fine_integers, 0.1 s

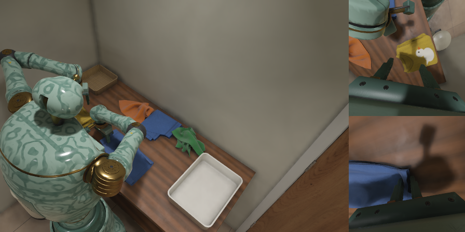R 345 124 16, -1 -16 -99, 6 99 -16, 18. L 332 287 214, 1 0 -100, -76 65 -1, 70. Base. Camera -179 -615 1249, 57 34 -75, 61 -78 10
34470,12380,1570,-947,-31265,2492,1820,33235,28710,21431,-13171,28456,-120,6961,0,0,0

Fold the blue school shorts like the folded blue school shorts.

34439,12357,1350,-952,-31255,2491,1022,33260,28721,21418,-13171,28459,-120,6962,5,-11,-4
